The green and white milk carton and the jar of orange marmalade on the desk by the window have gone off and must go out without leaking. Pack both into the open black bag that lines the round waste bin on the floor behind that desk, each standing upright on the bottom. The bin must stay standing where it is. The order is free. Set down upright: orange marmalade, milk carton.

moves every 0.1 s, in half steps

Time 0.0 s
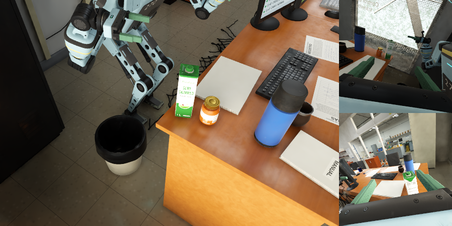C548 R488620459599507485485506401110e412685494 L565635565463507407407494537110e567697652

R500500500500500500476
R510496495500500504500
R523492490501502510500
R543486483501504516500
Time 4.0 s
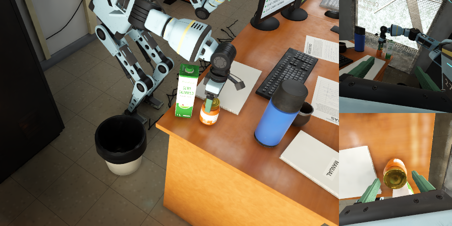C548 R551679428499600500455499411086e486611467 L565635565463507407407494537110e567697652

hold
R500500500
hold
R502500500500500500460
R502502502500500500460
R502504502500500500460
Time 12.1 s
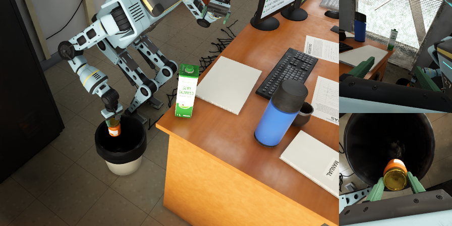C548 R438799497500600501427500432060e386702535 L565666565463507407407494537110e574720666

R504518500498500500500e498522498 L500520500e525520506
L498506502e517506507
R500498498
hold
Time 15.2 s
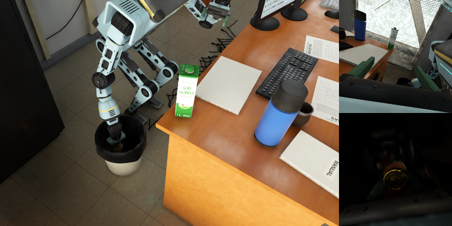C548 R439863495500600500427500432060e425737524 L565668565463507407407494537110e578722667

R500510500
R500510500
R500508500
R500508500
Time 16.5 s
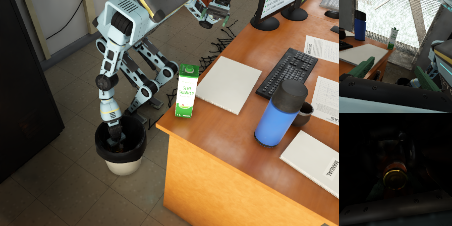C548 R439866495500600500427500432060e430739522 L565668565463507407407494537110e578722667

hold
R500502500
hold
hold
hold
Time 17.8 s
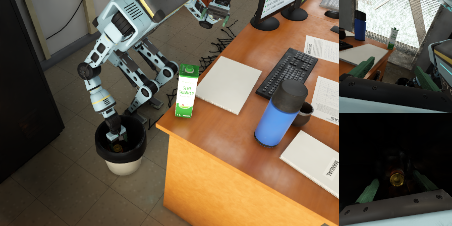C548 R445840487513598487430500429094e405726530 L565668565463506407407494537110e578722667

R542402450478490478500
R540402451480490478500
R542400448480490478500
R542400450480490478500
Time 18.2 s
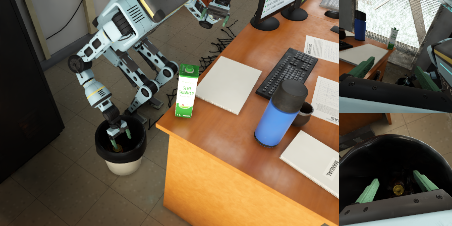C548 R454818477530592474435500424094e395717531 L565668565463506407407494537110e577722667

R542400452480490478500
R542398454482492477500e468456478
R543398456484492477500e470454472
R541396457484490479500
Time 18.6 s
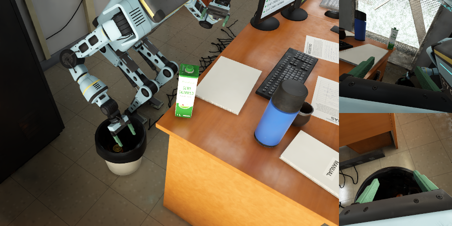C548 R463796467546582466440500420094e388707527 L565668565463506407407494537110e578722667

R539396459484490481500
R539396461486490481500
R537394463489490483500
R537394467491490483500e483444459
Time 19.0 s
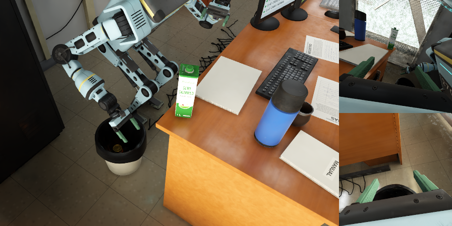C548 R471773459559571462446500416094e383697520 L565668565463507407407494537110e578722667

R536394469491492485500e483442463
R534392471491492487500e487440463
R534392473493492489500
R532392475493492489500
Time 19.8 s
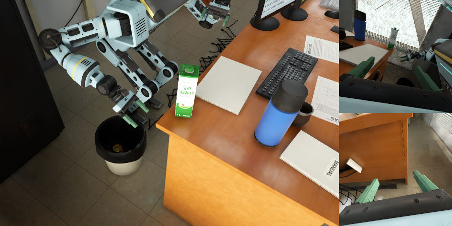C548 R484726449574557465457500410094e380669505 L565668565463506407407494537110e578722667

R529390484498492494500e503478490
R527390486498492496500e503494492
R527388486500492496500
R529388488500490498500
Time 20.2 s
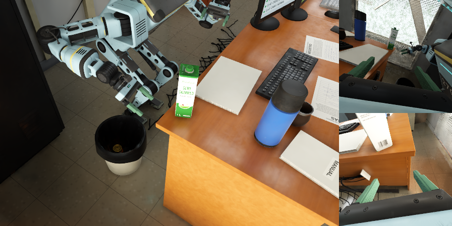C548 R489705447577555468462500408094e381666502 L565668565463507407407494537110e577722667

R531390489500490498500
R531392491500492500500
R531392491500492502500e526488450
R533392491500492502500e535484441
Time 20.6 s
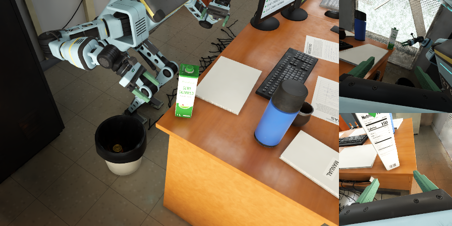C548 R496679444579556474469500405094e386665493 L565668565463506407407494537110e578722667

R535394491502490502500e545486434
R537394491502490504500e558478427
R542400493502490506500
R546400492503490508500
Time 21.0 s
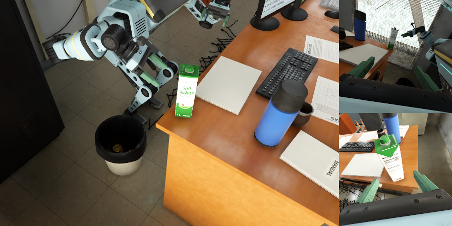C548 R504656442578559481476500403094e398661477 L565668565463507407407493537110e578722667

R551404490503490510500
R559412489503490510500
R565430489501488512500
R563450487501490512500
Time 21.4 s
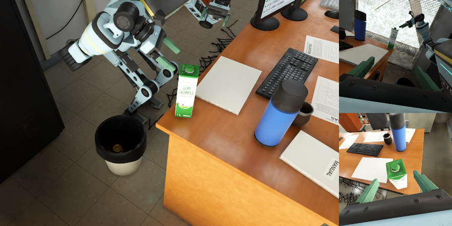C548 R516637440575565488484500401094e422654462 L565668565463507407407494537110e578722667

R553472488501492510500
R537488491500494506500
R520496494
hold
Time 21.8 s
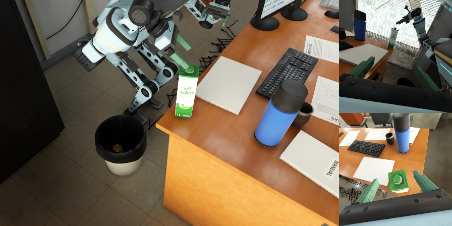C548 R525633438572569492488500401094e434650457 L565668565463507407407494537110e578722667

hold
hold
R500500500
R500502500500500502503
R506514500500500504500
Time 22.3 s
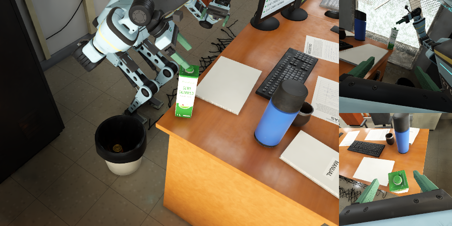C548 R525633438571570491488500401094e434650457 L565668565463507407407494537110e578722667

R512530499501502508500
R516550499501502510500
R518562499501502510500e502516496
R518568497501502508500e498520498
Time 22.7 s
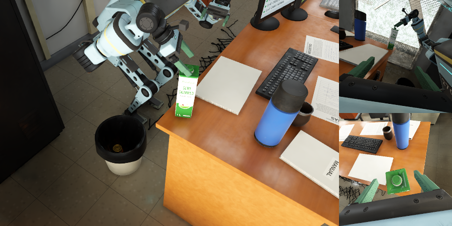C548 R528643438567574491487500401097e435652457 L565668565463507407407494537110e578722667

R518564497
R512554497500500502500
R510544499
R508534499
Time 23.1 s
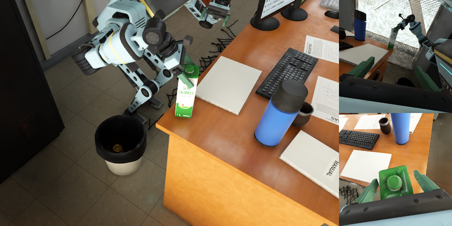C548 R531655437565575491486500401097e432654457 L565668565463507407407494537110e578722667

R506528500
R504514500
hold
R500500500
hold
R500500500500500500492
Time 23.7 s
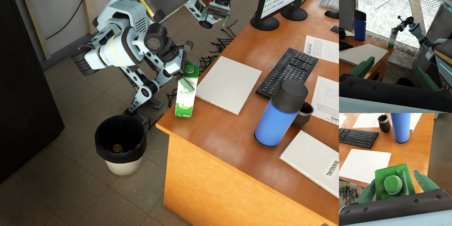C548 R532658437565575491487500401097e432655458 L565668565463507407407494537110e578722667

hold
hold
R500500500500500500492
hold
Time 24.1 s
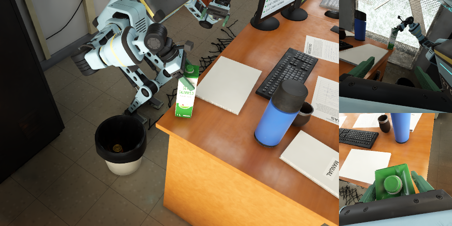C548 R532658437565575491486500401081e432655458 L565668565463507407407494537110e578722667

R500500500500500500492
hold
R500500500500500500492
hold
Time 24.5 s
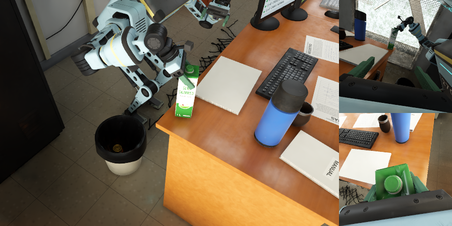C548 R532658437565575491487500401067e432655458 L565668565463507407407494537110e578722667

R500500500500500500492
hold
R500500498500500500492
R500498498
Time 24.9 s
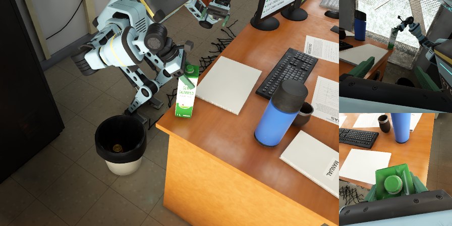C548 R532658437565575491487500401067e432655458 L565668565463507407407494537110e578722667

R500484500
R498466500
R492442505
R477428512500502498500
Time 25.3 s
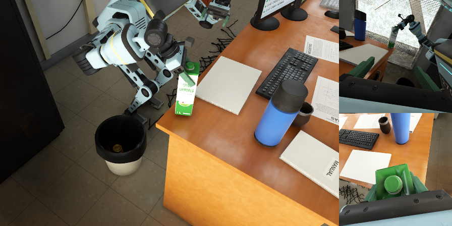C548 R532655437564576491487500401067e434653457 L565668565463507407407493537110e578722667

R445440520500506498500
R418464529500508498500
R402494534500510500500
R400518534500512500500
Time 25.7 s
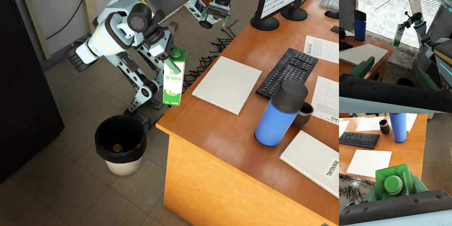C548 R516646442564575487481500402067e423654461 L565668565463507407407494537110e578722667

R406544530500510500500
R414560525500510500500e401530566
R426572522500510500500e404524576
R435582517500508502500e414518579
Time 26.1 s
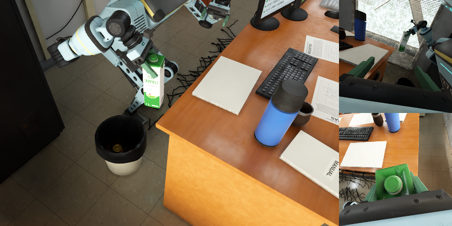C548 R500656447564575483474500404067e401660475 L565668565463507407407494537110e577722667

R445590512500506502500
R452594508500506502500
R460598507500508502500
R464600505500508502500
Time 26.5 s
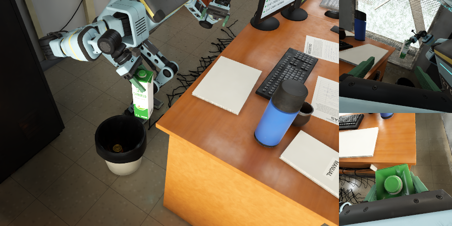C548 R488680450563575479468500405067e387665491 L565668565463507407407494537110e578722667

R468600507502506502500e468508555
R468602507502506502500e474500550
R471602508500506502500e479502544
R473602510500506502500e485504535
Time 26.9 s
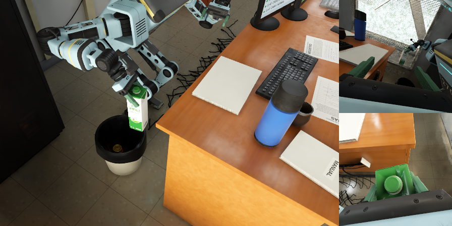C548 R482703451562575476464500407067e381666502 L565668565463507407407493537110e578722667

R473602512502506502500e486504529
R471602516502506502500e492508525
R472600522502506502500e490508525
R469598533502508502500
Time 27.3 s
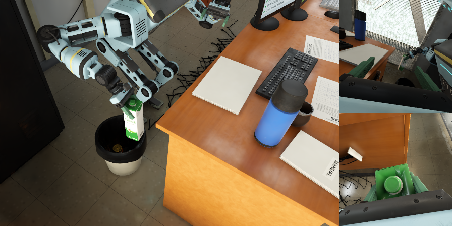C548 R477723454561575474460500408067e379668508 L565668565463507407407493537110e578722667

R465592543500508502500
R464586553502508502500
R465580561502510502500
R463578565502510502500
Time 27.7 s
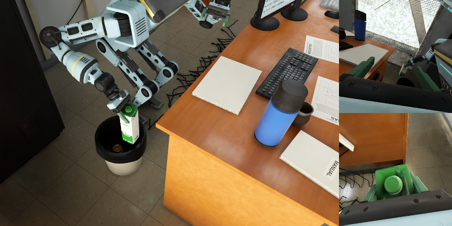C548 R470746464558575469453500412067e377676519 L565668565463507407407494537110e578722667

R467580565502508500500e498538570 Le498500500
R471584559502506502500e503536562
R476592548502504502500e510544549
R481596538502504502500e515548533
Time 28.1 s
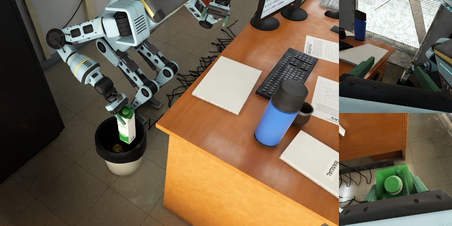C548 R464765476557575466449500414067e377687534 L565668565463507407407494537110e578722667

R486600527
R489602519
R493602511
R494600506
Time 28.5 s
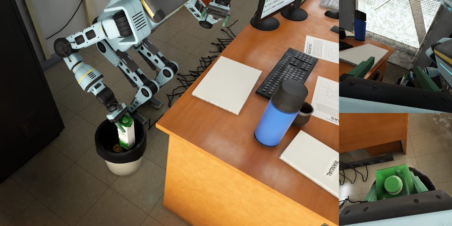C548 R462785480556575466448500415067e382699536 L565668565463507407407494537110e578722667

R494590504
R494578502500502502500
R496556500
R498534502
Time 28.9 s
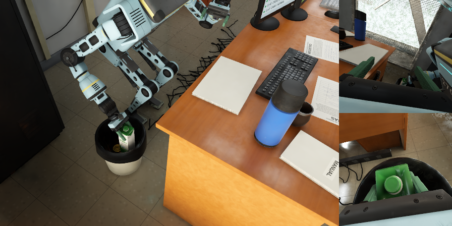C548 R462805481556575465447500415067e389709532 L565668565463507407407494537110e578722667

R498514500
hold
hold
hold
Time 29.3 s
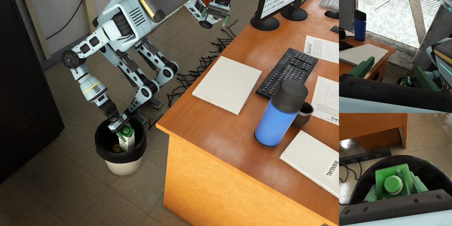C548 R462809481556575466447500415067e390710531 L565668565463507407407494537110e578722667

hold
R498510502
R498528504
R498548504
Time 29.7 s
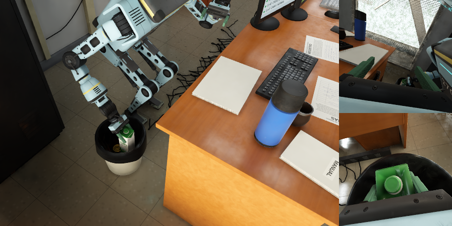C548 R462812481556575465447500415067e391712530 L565668565463507407407494537110e578722667

R498562502
R498578502
R498584500
R496578500
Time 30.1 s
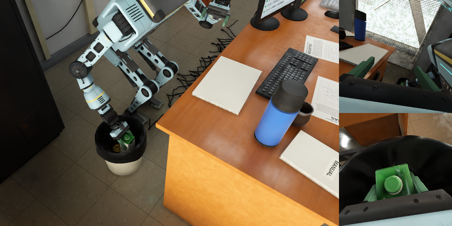C548 R462827481556575465447500415067e400720522 L565668565463507407407494537110e578722667

R494566500500500502500e552542476
R496546500
R498528500
R498512500
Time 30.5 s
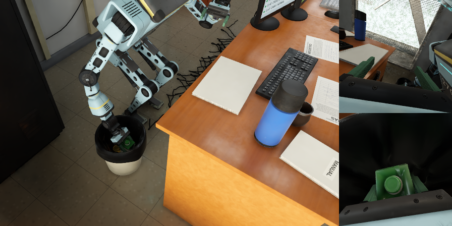C548 R462841481556575466448500415067e410727517 L565668565463507407407494537110e578722667

hold
hold
R498496500
hold
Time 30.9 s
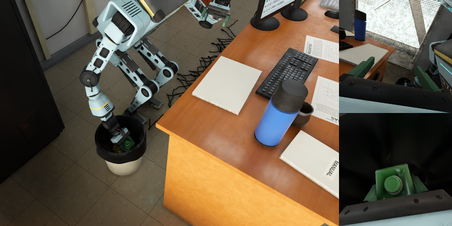C548 R462842482556576466448500415067e410727517 L565668565463507407407494537110e578722667

hold
hold
R498500500
R498506500
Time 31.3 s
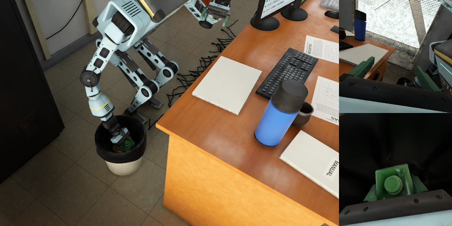C548 R462842481556575466448500415067e411728517 L565668565463507407407494537110e577722667

R498508500
R500508502
R500508500
R498508500
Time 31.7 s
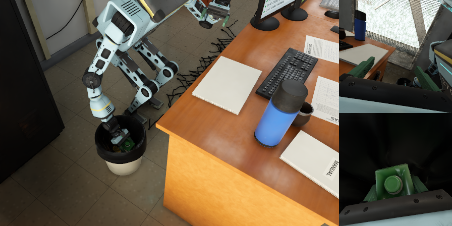C548 R462844481556575466448500415067e413729516 L565668565463507407407494537110e578722667

R498496502
hold
hold
R498496500
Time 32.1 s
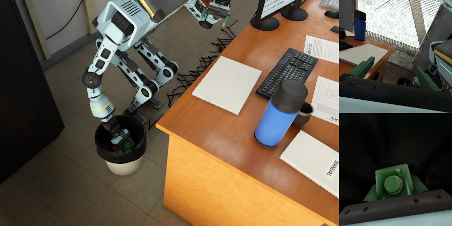C548 R463844481556576466448500415067e413729516 L565668565463507407407494537110e578722667

hold
hold
R498500500500500500519
hold
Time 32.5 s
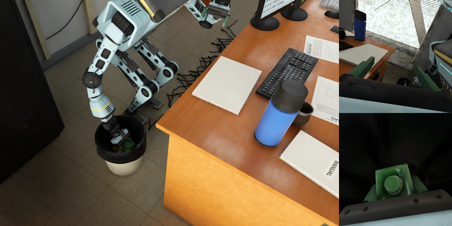C548 R462844481556575466448501415070e413729516 L565668565463507407407494537110e578722667

hold
hold
R500498502
R500484502
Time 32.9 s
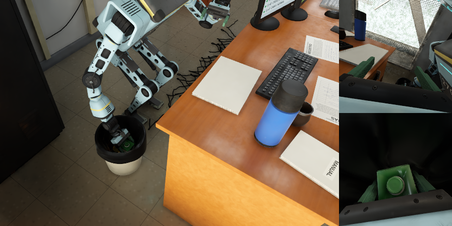C548 R462844481556575466448500415086e413729516 L565668565463507407407494537110e577722667

R500470500
R500454500
R500442502
R498424504502500502500
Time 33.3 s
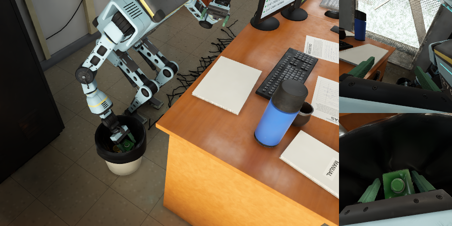C548 R462834482556576466448500415086e404723520 L565668565463507407407494537110e577722667

R498410504
R496402506504500504500
R493402507507500507500
R487402507507500511500
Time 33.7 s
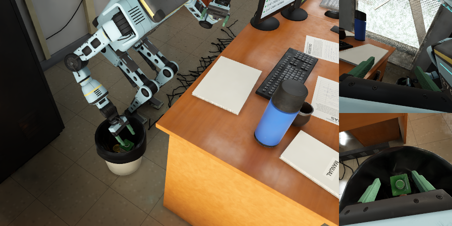C548 R461814482552579468447501415086e391712531 L565668565463506407407494537110e577722667

R485406509507500511500
R483418509509500513500
R485432509509500513500
R489450507507500509500
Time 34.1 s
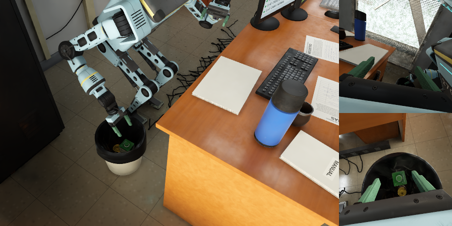C548 R456795484544586473448500415086e385703539 L565668565463506407407494537110e577722667

R490468505504500506500
R494486502
hold
hold
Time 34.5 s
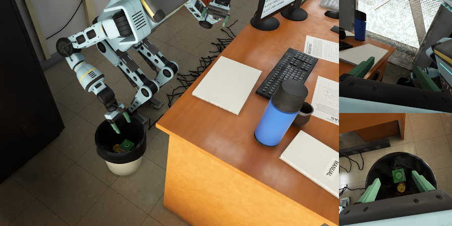C548 R455791485542587475448500415086e383700540 L565668565463507407407494537110e577722667

hold
hold
hold
hold
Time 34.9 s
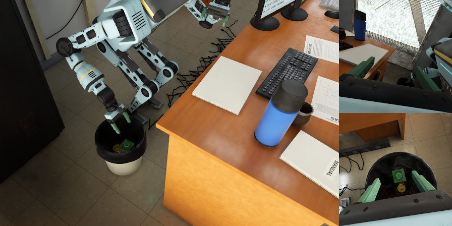C548 R455791485542587475448500415086e383700540 L565668565463507407407494537110e578722667

hold
hold
hold
hold
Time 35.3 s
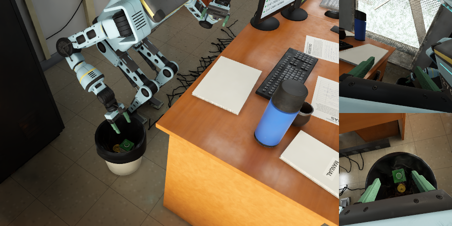C548 R455791485542587475448500415086e383700540 L565668565463507407407494537110e578722667

done
